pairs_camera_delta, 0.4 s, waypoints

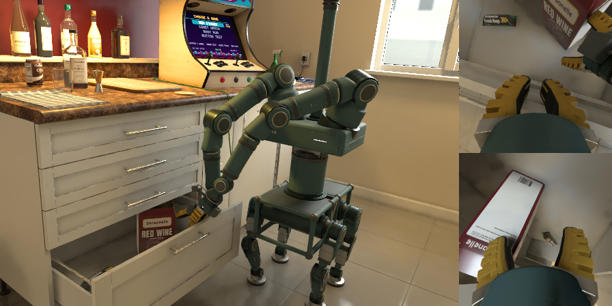R -209 326 1639, -72 68 12, 52 65 -56, 71. L -138 276 1494, -58 77 26, 43 3 90, 19. Camera 936, 6 -96 -28

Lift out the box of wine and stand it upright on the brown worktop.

R: position x=-12 y=+7 z=-40 rotation rx=+2.3 ry=-7.5 rz=-2.0 grip=-1 | L: position x=+2 y=+2 z=-1 rotation rx=-0.1 ry=+0.1 rz=-0.2 grip=-2
